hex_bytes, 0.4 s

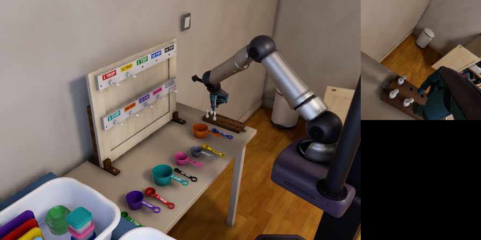R 192 803 1437, -3 100 2, 58 0 81, 10, tips 15 29 124, 15 65 126, 7 44 74, -10 40 66, -22 39 60. Base. Camera 904, 1 52 85, 100 -1 0

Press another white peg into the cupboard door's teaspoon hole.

7FA8089ED8057EE7F1E66800800800800800800800800800800800800800800800800800800
